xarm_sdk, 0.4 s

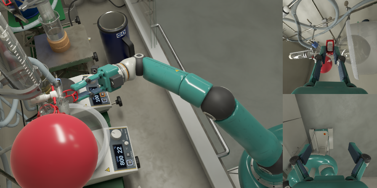R 524 -197 170, 0 0 -100, 0 -100 0, 96. L 344 735 398, -38 88 30, -47 9 -88, 20. Camera -143 666 1026, 55 -12 -83, -31 -95 -6
right.set_servo_cartesian([524.0, -197.4, 169.6, -180.0, 0.1, 0.0])
right.set_gripper_position(850)
left.set_servo_cartesian([343.7, 735.4, 398.4, -71.4, 22.1, 30.6])
left.set_gripper_position(180)

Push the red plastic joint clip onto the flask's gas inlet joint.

right.set_servo_cartesian([523.7, -197.4, 169.9, -180.0, 0.0, 0.0])
left.set_servo_cartesian([321.3, 748.4, 412.9, -71.4, 22.1, 30.6])
left.set_gripper_position(102)
